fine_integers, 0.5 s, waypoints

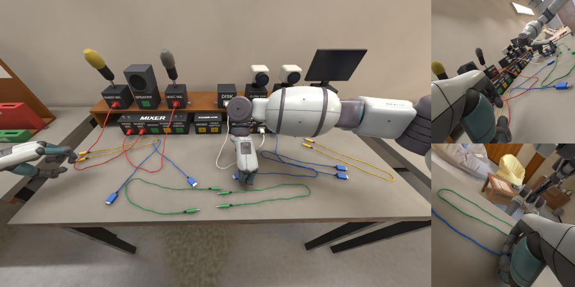R 549 -106 -1, 0 2 -100, -100 -4 0, 0, tips 24 46 133, 28 67 135, 9 54 88. L 550 510 67, 32 -39 -86, -54 68 -50, 9, tips 24 -37 133, 26 -79 136, 8 -54 93. Base. Head 0 45. Camera 247 0 480, 71 0 -71, 0 -100 0
54921,-10636,-71,-22569,21670,232,0,2428,4620,13344,2807,6656,13522,869,5425,8755,54980,51049,6705,-9463,27144,-7291,890,2376,-3729,13349,2611,-7930,13556,832,-5388,9295,0,0,0,4,7849

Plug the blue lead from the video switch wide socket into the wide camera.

55197,-10849,3148,-22383,21873,244,0,2492,5002,13188,2848,6332,13439,851,5471,8632,55005,51045,6694,-9465,27146,-7288,889,2378,-3689,13367,2564,-7929,13557,799,-5405,9225,3,-2,1,7,7847
